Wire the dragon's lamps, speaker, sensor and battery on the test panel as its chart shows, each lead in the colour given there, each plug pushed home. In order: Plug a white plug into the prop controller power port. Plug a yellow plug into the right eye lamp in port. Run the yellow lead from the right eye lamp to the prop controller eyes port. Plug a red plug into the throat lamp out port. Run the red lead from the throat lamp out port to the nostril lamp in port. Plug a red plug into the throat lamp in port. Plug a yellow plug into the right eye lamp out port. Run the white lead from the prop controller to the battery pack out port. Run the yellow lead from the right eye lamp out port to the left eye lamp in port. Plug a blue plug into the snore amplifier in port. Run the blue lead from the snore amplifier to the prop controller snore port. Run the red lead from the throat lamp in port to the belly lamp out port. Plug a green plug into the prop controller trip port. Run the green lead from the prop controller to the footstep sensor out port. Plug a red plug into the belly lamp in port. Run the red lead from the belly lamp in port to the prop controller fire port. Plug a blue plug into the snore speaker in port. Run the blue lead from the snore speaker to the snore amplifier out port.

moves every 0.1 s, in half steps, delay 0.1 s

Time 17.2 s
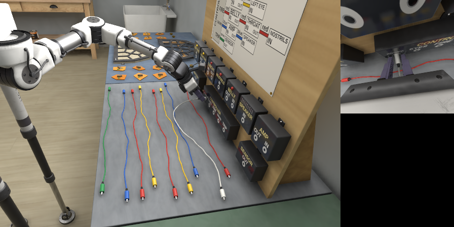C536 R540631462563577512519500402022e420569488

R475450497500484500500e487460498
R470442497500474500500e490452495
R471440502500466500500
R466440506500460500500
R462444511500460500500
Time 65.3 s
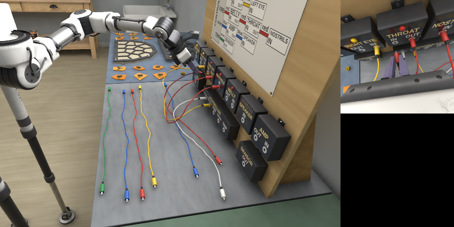C536 R531602465563577512520500402011e410563491

hold
hold
hold
hold
hold
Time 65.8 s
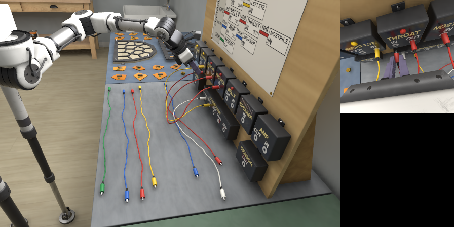C536 R532602465563577513519500402011e411563490

R504500500
R509500499
R516502500
R521500504
R524500504
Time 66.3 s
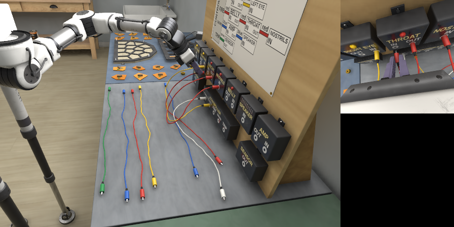C536 R535602465563577513519500402011e413563490

R521500504
R519500505
R522500505
R522500505
R522502505
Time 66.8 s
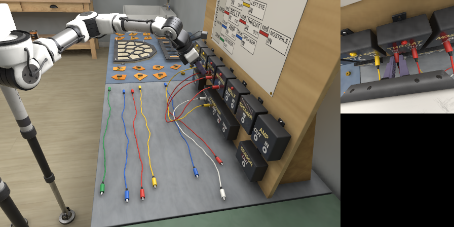C536 R538602466562578513519500402011e417564489

R517500504500500496500
hold
hold
hold
R510502501e500498500
R503502501501500494511e492496502
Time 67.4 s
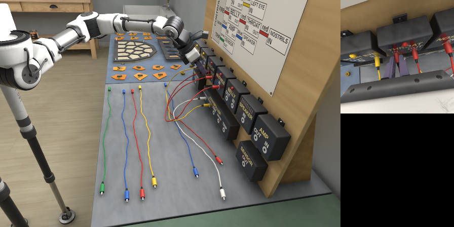C536 R539602466561578512519500402011e418564488

hold
hold
hold
hold
R500500500
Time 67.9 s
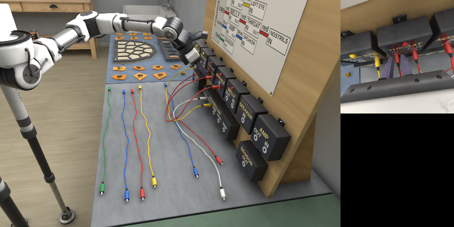C536 R539602466563577512519500402022e417564488

R497498499
R494490499
R489480497
R477460497500492500500
R466444498500484500500
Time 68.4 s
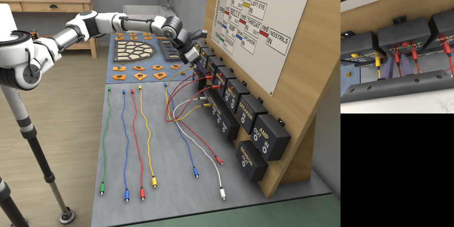C536 R538600466563577512519500402022e416563489

R454434502500474500500e476446496
R445434506500466500500e470436493
R432446516500460500500
R423466524500458500500e462474502
R418488534500458500500e461504512
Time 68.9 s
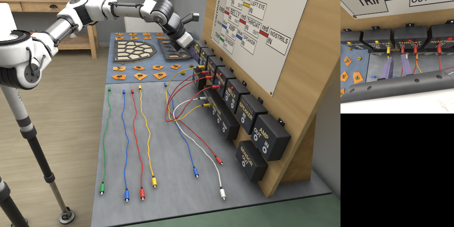C536 R526585467559576527542500409022e409550488

R417508537498458501500e459508513
R418524538498458501500e457500510
R419532540500458500500e458496507
R422542541501458502500e462500507
R426548540499458503500e465502508
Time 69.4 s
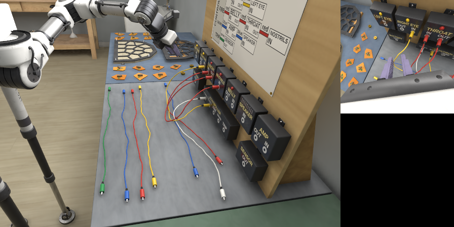C536 R505587476545576546572499431022e398550490

R430552538498460501500
R431554537500460500500
R431558537501458502500
R434560538501458502500e483512506
R439562538500458500500e486508504
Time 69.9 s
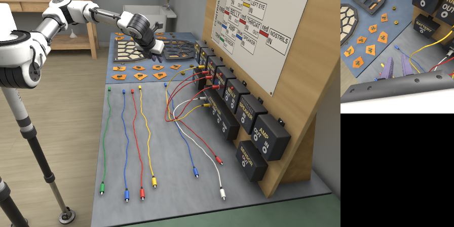C536 R486600486525576559592500461022e391553492

R440564537500460500500e488506503
R442566536498460501500e493516504
R444568534498458501500e495526508
R449572531500460500500e502536508
R456568527500464500500e504536507
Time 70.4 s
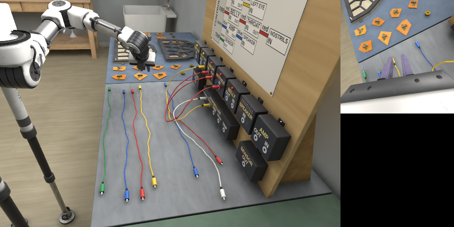C536 R471617496502577564600500497022e388557494

R469554519500472500500e508528505
R483536510500480500500e510504501
R492520502e512494497
hold
hold
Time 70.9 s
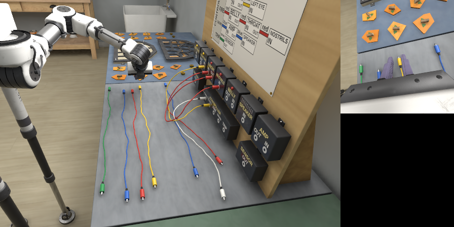C536 R464629500488577563598500519022e389561495

hold
R502516499
R502534499
R501554497
R501560497
R501548497e513522502
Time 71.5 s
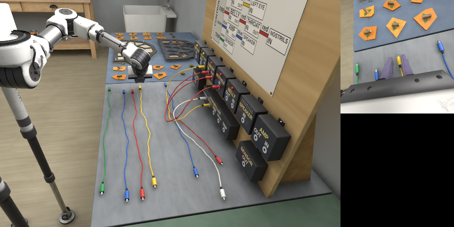C536 R464635500488577563598500519022e390565495

R502528499
R500512500
hold
hold
R500500500500500500478
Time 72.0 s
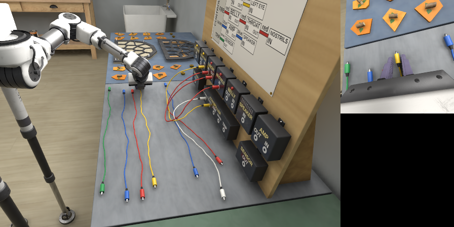C536 R465642500488577563598500518022e392568496

hold
hold
hold
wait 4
R500490500
R502480499500502500500
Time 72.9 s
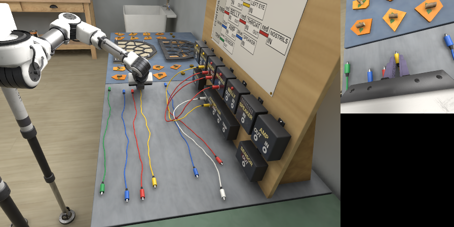C536 R464642500488577563598500518011e392568496

R510464501500510500500
R517454501500520500500
R525448503501528502500
R533448501500534500500e484460493
R539450499500538500500e481460493
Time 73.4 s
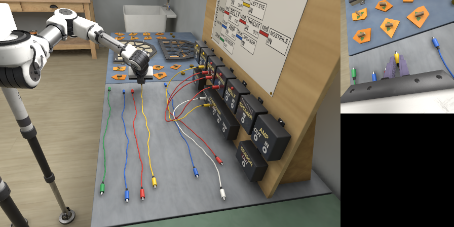C536 R467634500494577564600500509011e389563495

R541452498500540500500e481468493
R546456498500540500500e482476494
R546458495500538500500
R548460494500538500500
R550462493500538500500
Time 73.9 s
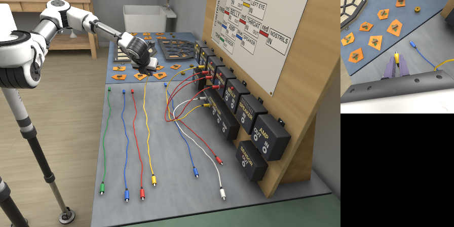C536 R477622499516577562597500475011e386555493

R550464493500538500500e493488497
R553464491501538497500e493488497
R554468488501538497500
R554470488500540500500
R554472488500540500500
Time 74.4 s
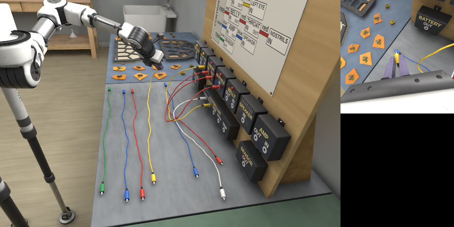C536 R492612497537576553582500442011e384553493

R556472489500538500500
R558476488500538500500e514502501
R558478488500538500500e517504501
R557480486500538500500e520508502
R557482486499538498500e523514503
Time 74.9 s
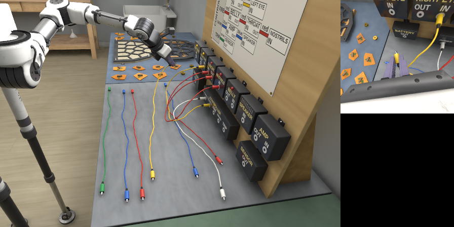C536 R506606494552577537557501418011e387554493

R559486490499540498500
R560488491500538500500
R560492494500534500500
R555494497500528500500
R540498501502518499500e531512497
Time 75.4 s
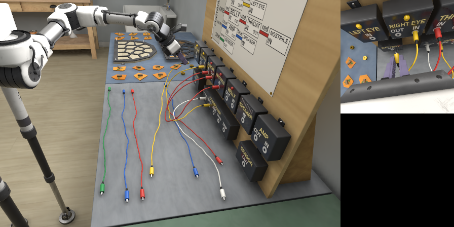C536 R521602491562577517527500404011e396559493

R525500503e521502496
R511500503e511500498
R503500501500500500500e500500500
hold
hold
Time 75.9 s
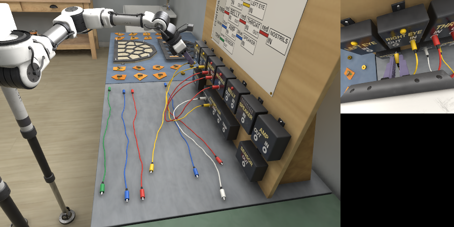C536 R528602491563576513519500402011e400561493

R504498500
R511498498
R518498498
R522500501
R524500504
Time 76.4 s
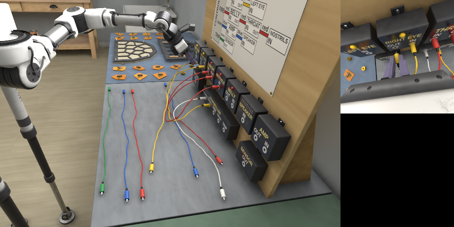C536 R530601491563577512519500402011e402561493

R522500505
R521500504
R524500504
R524500504
R522500505
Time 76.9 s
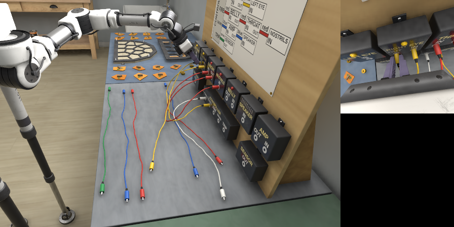C536 R534601492562578512519500402011e407562491

hold
hold
hold
R510500501
R503500501501500494511e494496501
R502500499
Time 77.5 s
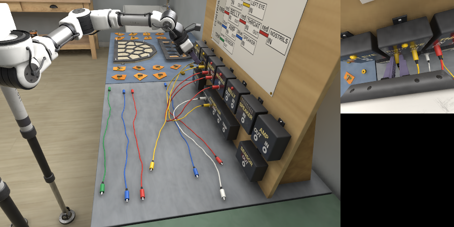C536 R534601492561578512519500402011e408562491

hold
hold
R504500500499500498500
hold
R498498501
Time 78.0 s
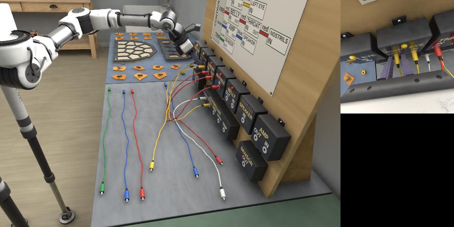C536 R535601492563577512519500402022e408562491

R493492500
R488482496
R478466483500506500500
R470454467500512500500
R470456439500522500500e473480502
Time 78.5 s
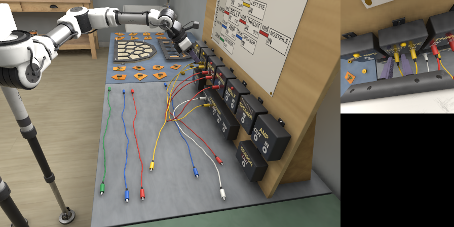C536 R533598490563577511518500402022e405560492

R476468411500530500500e484486500
R486482393500534500500e496498500
R494492387500534500500e509506499
R499498383500534500500e520506497
R502504384498534501500e527508495
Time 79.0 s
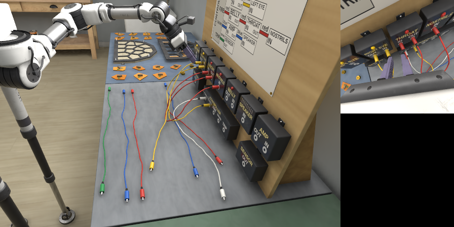C536 R527591471564577498496500400022e402558492

R504508385498536501500e532512495
R504512385500536500500e540514492
R506512384500534500500e543514490
R507514385500534500500e548514487
R509518384500534500500e553518484
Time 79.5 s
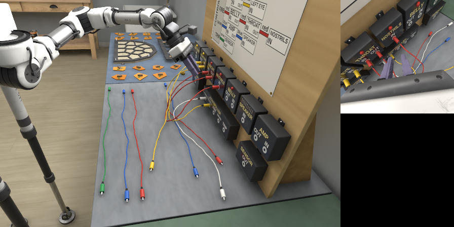C536 R528593439560577477463500407022e411560490

R510520386500536500500e560522480
R510522386498536501500e564524475
R511522388498534501500e567524471
R511524388500534500500e568524465
R511526388500534500500e569524460
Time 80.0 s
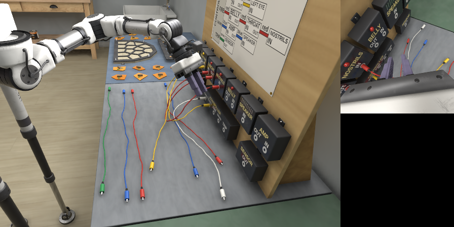C536 R530598410550577459437500423022e427565484

R514530388500534500500e569528455
R515530390500534500500e569530451
R515534390500534500500e569530444
R516538392500534500500e567530438
R517542394499534498500e568536430
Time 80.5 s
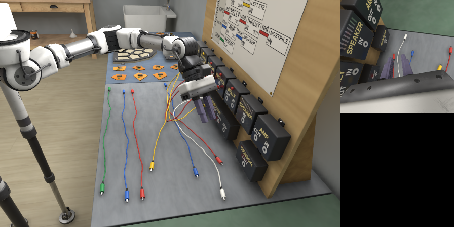C536 R533605381535577446416500445022e445572472

R519544397499534498500e565538425
R519552401500534500500e558536422
R521558408500532500500
R521564424500530500500
R520564441500528500500
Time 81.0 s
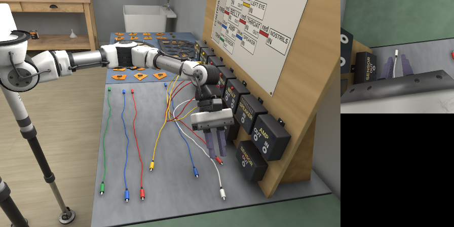C536 R538618355517577438404500473022e461582452

R516552465500520500500
R510534482499512498500
R507516496
hold
hold
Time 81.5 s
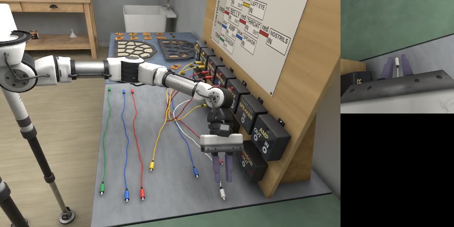C536 R541629346507576436401500489022e466590440

hold
R503516501e502502496
R508536502e500510496
R510554501
R511560503
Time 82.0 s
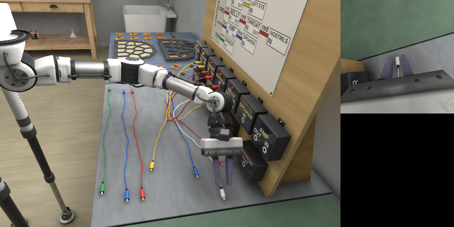C536 R542632346507576436401500489022e466591440

R506546501
R501530502
hold
R500504500
hold
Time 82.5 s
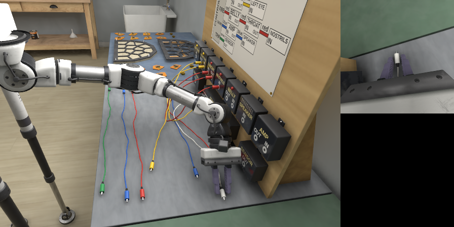C536 R543642347507576436401500489022e466596438

R500500500500502500478
hold
hold
hold
hold
hold
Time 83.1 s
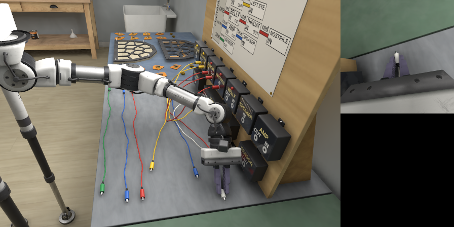C536 R543642347507576436401500489012e466596438

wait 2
R494492499
R487482498500498500500
R467466497500492500500e492478533
R446456496500488500500e483468553
R422452499500482500500e471458572
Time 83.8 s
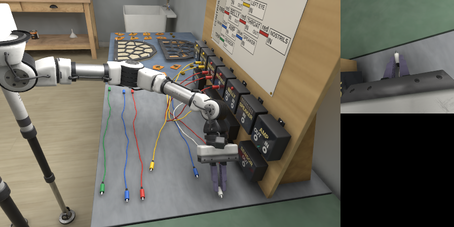C536 R539637346509576436401500486012e465594441

R409452504500480500500
R402454516501478502500
R402458527499476503500
R406462541498476501500e444452577
R410466553500476500500
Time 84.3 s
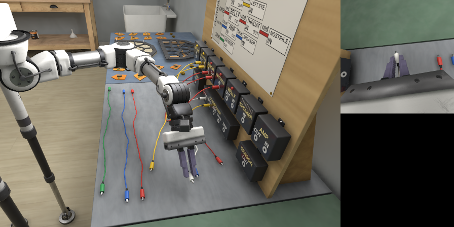C536 R515626350522577439406500466012e455583460

R418468565500476500500
R424472575501476502500
R432478584499476503500e410476571
R436484591501476502500e402478567
R444486596500476500500e391482564
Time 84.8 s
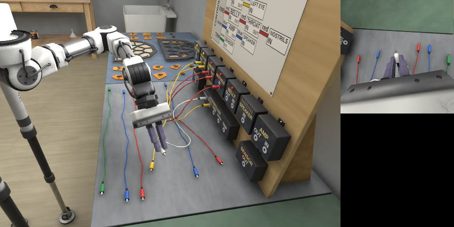C536 R495619368534576445415500447012e436574479

R451488600500476500500e386490556
R459492605500476500500e381496547
R463496607501474502500e375502544
R469498610501474502500e376502531
R474500610500476500500e374508523
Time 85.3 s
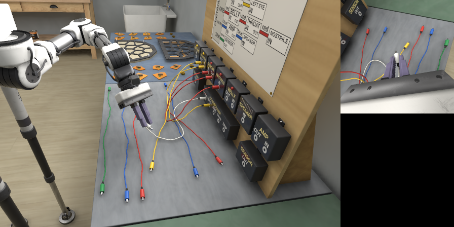C536 R483617394545576454429500430012e406572493

R479502611500476500500e377510514
R484504611500476500500e384508506
R489506612501474502500
R495508614501474502500
R499508613502474499500e419512491
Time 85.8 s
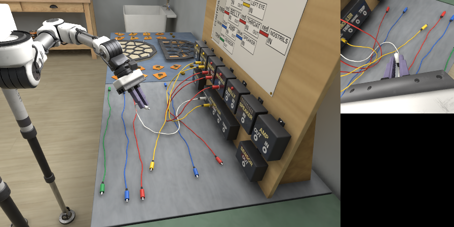C536 R479618422554577465446499416012e376574496

R502510614502476499500e436508488
R507512611501476502500e450504491
R514512611500474500500e463508492
R520516610500474500500e478508495
R525514609500474500500
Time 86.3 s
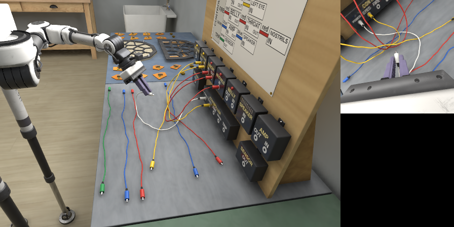C536 R481620451561576478466500406012e361577494

R530514606501476502500
R538514604502476499500
R547518600502474499500e529504508
R552520597502474499500e543500509
R562518589500474500500e554500512
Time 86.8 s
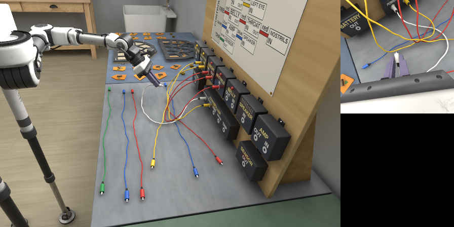C536 R491625477564577491487500401012e362580494

R570520584500474500500e564506512
R578518574500474500500e576504510
R584518564502476499500
R581514549502478499500
R576514536502480499500e579504499
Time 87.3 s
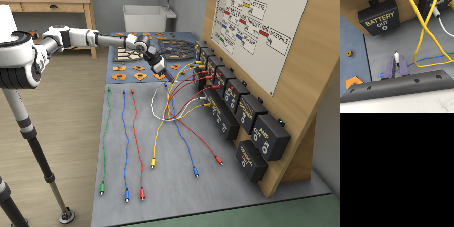C536 R510630497564577505508499400012e379581497

R567510525502484499500e570498499
R560506517502488499500e562498497
R544504511
R529500506
R513498502500498500500
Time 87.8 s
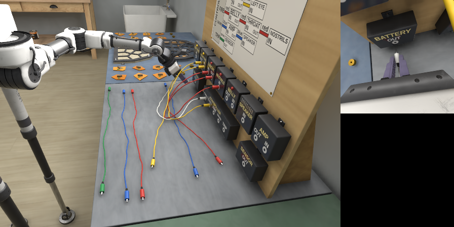C536 R524632502563577512519500402012e396582496

hold
hold
hold
R504500500
R511500498
R518500498
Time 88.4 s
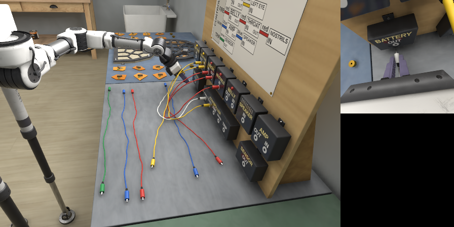C536 R525632502563577512519500402012e398582495

R522500501
R521498504
R521498504
R521500504
R521500504
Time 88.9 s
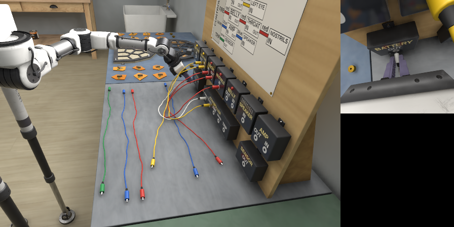C536 R530631503563577512519500402012e403582494

R521502504
R521502504e514498496
Re508498498
R514500503
hold
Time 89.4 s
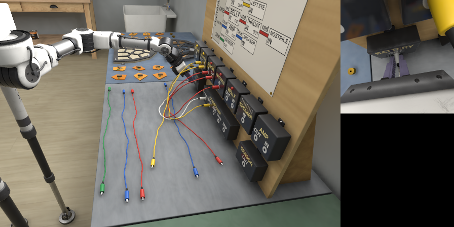C536 R532631503562578512519500402012e406582494

hold
R508500502
R503500501501500494510
hold
R503500501
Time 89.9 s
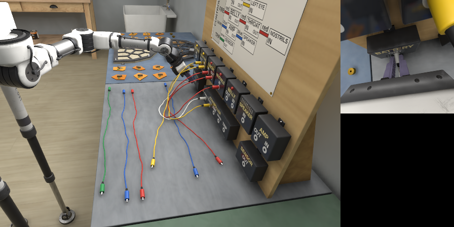C536 R532631503562578512519500402012e405582494

hold
hold
hold
R497500499
R489496497
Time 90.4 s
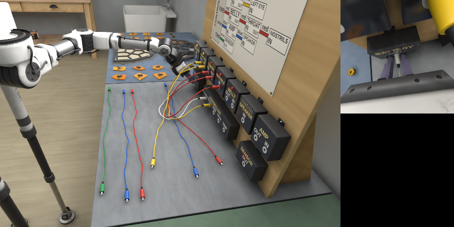C536 R533631503563577512519500402022e405582494

R478492495
R460482492500502500500e461482510
R445472487500508500500
R430460477500516500500
R422452468500526500500
